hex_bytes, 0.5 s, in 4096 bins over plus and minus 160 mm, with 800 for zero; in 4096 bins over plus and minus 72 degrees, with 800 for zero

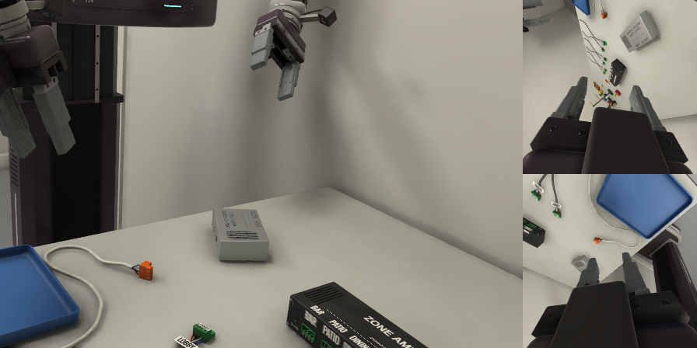R -227 196 587, 27 95 18, -96 24 16, 40. L 37 149 921, -9 57 -82, 65 66 39, 70. Camera 1196, 4 33 94, 99 -11 0

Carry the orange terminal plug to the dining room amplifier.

712615CB46837CD3DA92F85686F9DA85789A3BD67A
